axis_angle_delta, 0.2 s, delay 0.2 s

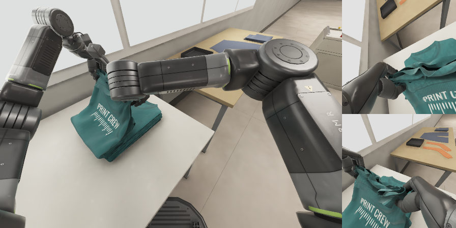R 476 171 1011, 18 59 -78, 88 -45 -14, 2, tips 12 39 124, 16 57 126, 3 57 126, -13 50 123, -28 51 109. L 610 330 1011, -23 18 -96, -88 39 28, 2, tips 21 -37 125, 27 -55 126, 4 -52 125, -13 -47 122, -28 -49 109. Base. Head 0 42. Camera 129 3 1311, 67 0 -75, 0 -100 0

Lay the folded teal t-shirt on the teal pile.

right position: 0.7 -1.8 -0.9; rotation: 0.51 0.79 -0.34 1.3; gripper: 0.0; thumb: 0.7 3.3 -1.7; index: 0.4 -2.1 -0.9; middle: 0.1 -1.1 -0.5; ring: 0.0 -0.1 -0.1; little: 0.0 0.0 0.0
left position: 0.7 -1.7 -0.9; rotation: 0.54 0.84 -0.01 1.2; gripper: 0.0; thumb: -0.1 -3.5 -1.7; index: -0.8 1.9 -0.9; middle: 0.0 0.9 -0.5; ring: 0.0 0.0 0.0; little: 0.0 0.0 0.0
base: 0.0 0.0 0.0
